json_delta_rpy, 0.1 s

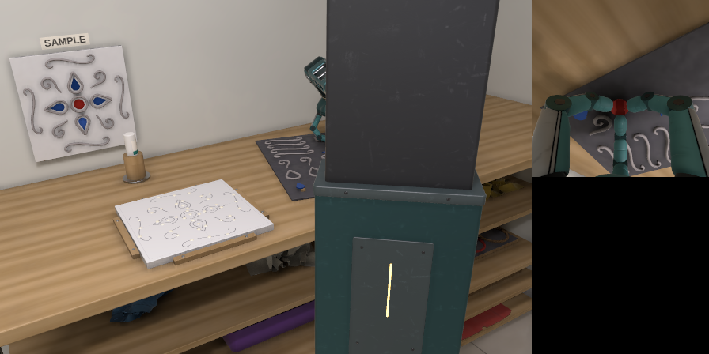R 603 164 16, 0 0 -100, -86 51 0, 22, tips 0 -21 136, 17 10 136, -16 9 137. Base. Camera -808 30 538, 89 22 -41, 22 -97 -4

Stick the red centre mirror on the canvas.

{"arm": {"position": {"x": -10.3, "y": 5.5, "z": 6.5}, "grip": 0.05}}
